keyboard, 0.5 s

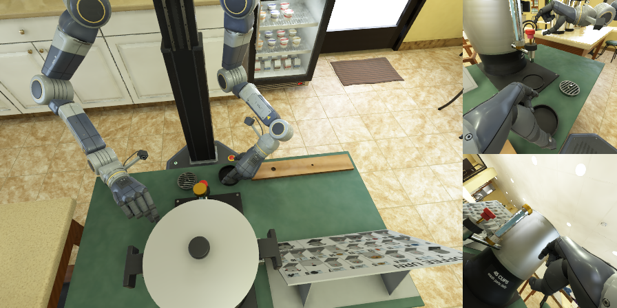R -218 621 240, 47 61 -64, 53 -77 -35, 27, tips 15 18 124, 15 76 125, 6 43 74, -10 40 66, -22 39 60. L -16 752 475, -55 80 24, 40 0 92, 67, tips 15 9 124, 15 -101 125, 6 -43 74, -10 -40 66, -21 -39 59. Base. Camera 807, -1 81 59, 100 2 0

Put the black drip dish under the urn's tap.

R> x1 L> f4 x1
